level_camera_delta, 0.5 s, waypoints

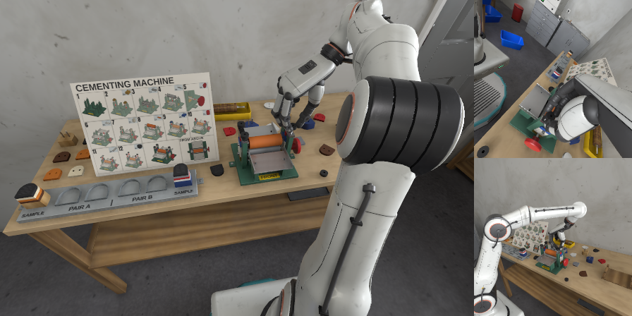R 172 412 545, 0 100 0, -97 0 -26, 14, tips 21 48 176, 34 84 177, 8 83 177, -15 61 79, -31 60 72. Base. Head -10 46. Camera 588, 0 72 70, 100 0 0

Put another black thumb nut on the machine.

R501511500500499501486t500518494i498491497m500491496r499500500l501500500 B500500500 E501500
